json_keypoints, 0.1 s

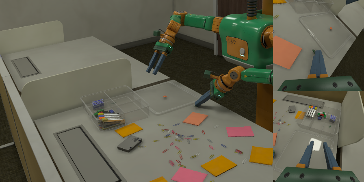R 458 -190 124, 66 15 -74, 20 -98 -2, 34. L 366 30 18, 34 -64 -69, -55 -73 41, 0. Camera 1131 1105 668, -38 -84 -40, -89 45 -10
{"right": {"points": [379.0, -208.1, 212.7, 452.4, -163.5, 124.7, 463.3, -216.2, 123.5]}, "left": {"points": [325.0, 107.2, 100.0, 360.2, 22.7, 21.7, 371.2, 37.3, 13.5]}}

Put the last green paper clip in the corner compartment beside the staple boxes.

{"right": {"points": [378.9, -208.1, 212.8, 452.4, -163.5, 124.8, 463.2, -216.2, 123.6]}, "left": {"points": [309.3, 111.0, 98.5, 333.1, 23.9, 18.8, 345.4, 37.3, 10.4]}}
